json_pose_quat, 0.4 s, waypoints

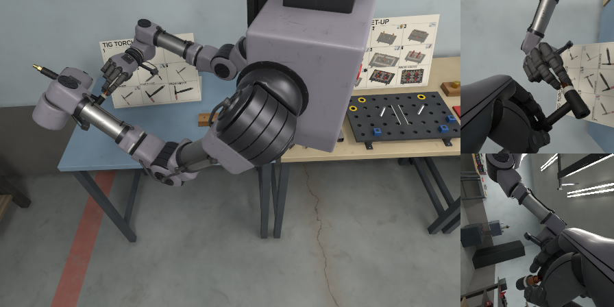R 628 -12 1205, 39 81 -43, -52 58 62, 20, tips 15 29 124, 22 65 126, 5 64 125, -11 40 65, -27 38 59. L 682 41 1241, 71 -37 -60, 16 91 -37, 14, tips 16 -30 124, 22 -60 125, 5 -59 125, -12 -59 122, -30 -55 109. Base. Camera -70 531 1803, 29 -56 -78, -92 -38 -7
{"right": {"position": [0.628, -0.012, 1.205], "rotation": [0.311, -0.153, 0.833, 0.432], "gripper": 0.020, "thumb": [0.015, 0.029, 0.124], "index": [0.022, 0.065, 0.126], "middle": [0.005, 0.064, 0.125], "ring": [-0.011, 0.040, 0.065], "little": [-0.027, 0.038, 0.059]}, "left": {"position": [0.682, 0.041, 1.241], "rotation": [0.399, -0.003, 0.894, -0.207], "gripper": 0.014, "thumb": [0.016, -0.030, 0.124], "index": [0.022, -0.060, 0.125], "middle": [0.005, -0.059, 0.125], "ring": [-0.012, -0.059, 0.122], "little": [-0.030, -0.055, 0.109]}, "base": [0.000, 0.000, 0.000]}

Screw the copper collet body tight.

{"right": {"position": [0.629, -0.013, 1.207], "rotation": [0.361, -0.225, 0.812, 0.401], "gripper": 0.019, "thumb": [0.015, 0.030, 0.124], "index": [0.022, 0.064, 0.126], "ring": [-0.011, 0.040, 0.066]}, "left": {"position": [0.683, 0.041, 1.242], "gripper": 0.000, "thumb": [0.020, -0.069, 0.106], "index": [0.020, -0.037, 0.115], "middle": [0.005, -0.048, 0.120], "ring": [-0.013, -0.056, 0.121]}}
